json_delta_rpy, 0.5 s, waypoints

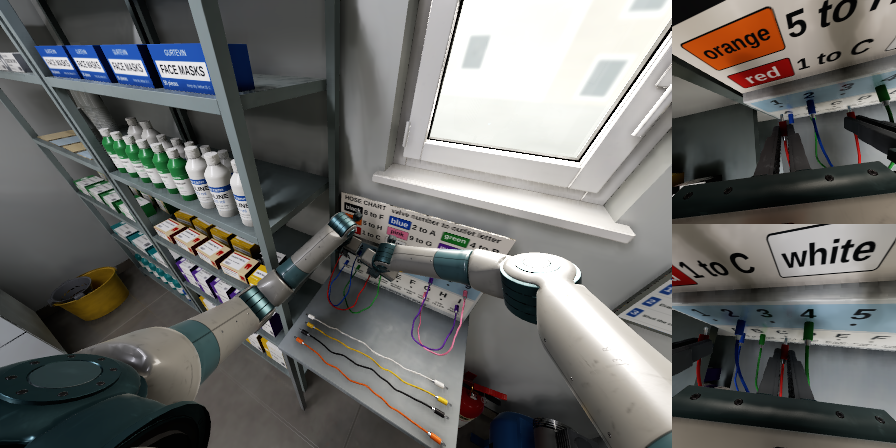R 742 120 964, 46 22 -86, -13 -94 -31, 12. L 757 249 1016, 45 13 -89, -12 -97 -21, 12. Base. Camera 138 34 1672, 73 29 -62, 37 -93 0

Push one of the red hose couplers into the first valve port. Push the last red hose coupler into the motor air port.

{"right": {"position": {"x": 13.0, "y": 15.1, "z": -50.7}, "rotation": {"roll": 0.1, "pitch": -0.4, "yaw": -0.1}, "grip": 0.00}, "left": {"position": {"x": 11.4, "y": 1.0, "z": -13.2}, "rotation": {"roll": 0.0, "pitch": -0.1, "yaw": 0.1}, "grip": 0.00}, "base": {"forward": 0.1, "left": 0.0, "turn_left": 0.0}}
